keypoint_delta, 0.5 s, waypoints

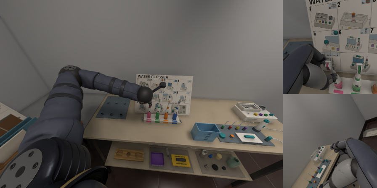R 550 276 -126, -14 21 97, 99 -3 15, 96, tips 15 -12 123, 21 106 124, 4 106 125, -13 107 122, -28 104 102. L 52 411 459, 35 92 17, 40 2 -92, 0, tips 17 -37 124, 16 -57 125, 7 -45 63, -10 -43 56, -22 -42 51. Base. Head 36 36. Camera 566, 0 59 81, 100 0 0

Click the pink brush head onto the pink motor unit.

R500500501501500501501500501 L500518501498500498498500498t502470486i505529485m500500500r500500500l500500500 B500500500 E500500
